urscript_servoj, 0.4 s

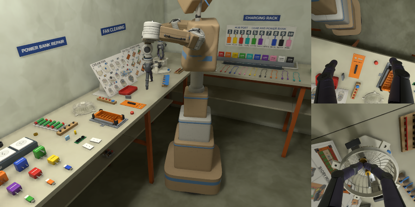R joints 91 56 -111 42 -76 15 -65, 389 -602 982, 1 0 -100, -80 60 0, 0, tips 0 -8 145, 0 8 146. L joints 113 43 -116 127 -72 7 82, 315 278 1049, 0 0 -100, 0 100 0, 126, tips 0 75 146, 0 -74 147. Torso joints 620. Base. Camera -4 1596 1587, 19 -87 -46, -98 -19 -4
servoj([1.5835, 0.9715, -1.9363, 0.7337, -1.3193, 0.2700, -1.1300]) # right
rq_move(255) # right
set_thumb([0.000, -0.008, 0.145]) # right
set_index([0.000, 0.008, 0.146]) # right
servoj([1.9803, 0.7434, -2.0282, 2.2218, -1.2518, 0.1234, 1.4303]) # left
rq_move(0) # left
set_thumb([0.000, 0.075, 0.146]) # left
set_index([0.000, -0.074, 0.147]) # left
set_torso([0.620])
set_base([0.000, 0.000, 0.0000])

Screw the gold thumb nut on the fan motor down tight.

servoj([1.6114, 0.9763, -1.9627, 0.7462, -1.3275, 0.2810, -0.4940]) # right
rq_move(234) # right
set_thumb([0.000, -0.015, 0.148]) # right
set_index([0.000, 0.013, 0.148]) # right
servoj([1.9918, 0.7461, -2.0227, 2.2281, -1.2565, 0.1345, 1.4347]) # left
set_torso([0.615])
set_base([0.000, 0.000, -0.0001])
